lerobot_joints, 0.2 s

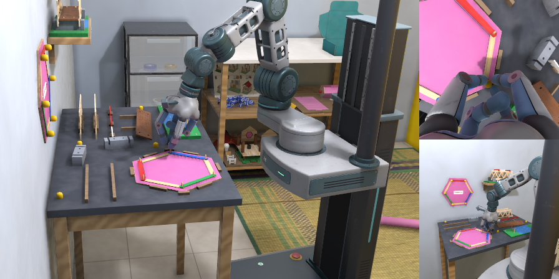R joints 84 -103 7 122 13 36 113, 459 -106 826, 28 -10 -96, -23 -97 4, 13, tips 0 -18 158, 20 0 158, 0 14 158, 24 0 98. Torso joints 462. Camera 903 1321 1442, -34 -86 -38, -93 35 4
{"j1.pos": 83.9, "j2.pos": -103.0, "j3.pos": 7.5, "j4.pos": 121.7, "j5.pos": 13.4, "j6.pos": 36.2, "j7.pos": 112.6, "grip.pos": 8, "thumb_x.pos": 0.0, "thumb_y.pos": -17.7, "thumb_z.pos": 158.2, "index_x.pos": 20.1, "index_y.pos": 0.0, "index_z.pos": 157.5, "middle_x.pos": 0.0, "middle_y.pos": 14.3, "middle_z.pos": 158.1, "ring_x.pos": 23.5, "ring_y.pos": 0.0, "ring_z.pos": 98.3, "t1.pos": 461.9}

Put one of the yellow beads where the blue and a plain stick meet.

{"j1.pos": 83.7, "j2.pos": -103.1, "j3.pos": 7.7, "j4.pos": 121.8, "j5.pos": 13.5, "j6.pos": 36.0, "j7.pos": 113.0, "grip.pos": 6, "thumb_x.pos": 0.0, "thumb_y.pos": -16.2, "thumb_z.pos": 157.0, "index_x.pos": 20.4, "index_y.pos": 0.0, "index_z.pos": 157.5, "middle_x.pos": 0.0, "middle_y.pos": 12.1, "middle_z.pos": 157.2, "ring_x.pos": 23.4, "ring_y.pos": 0.0, "ring_z.pos": 98.3, "t1.pos": 461.9}
